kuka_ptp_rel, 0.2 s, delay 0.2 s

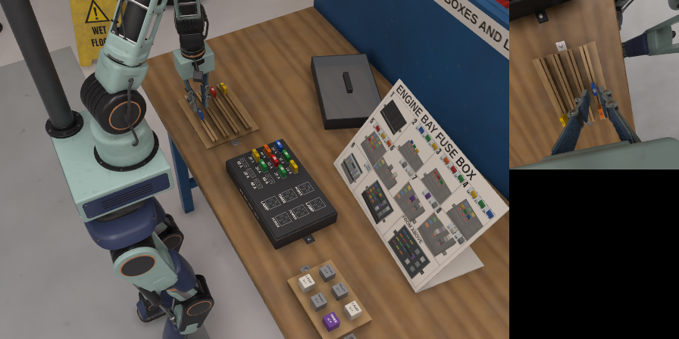R joints -10 27 31 138 -36 23 -19, 284 196 82, 0 0 -100, -100 -1 0, 22. Torso joints 430. Base. Camera -72 -873 1156, 28 56 -78, 89 -45 -1

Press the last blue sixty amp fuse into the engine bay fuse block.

PTP_REL {A1 -2.27, A2 1.58, A3 -2.53, A4 -0.13, A5 -2.05, A6 -1.75, A7 1.99}
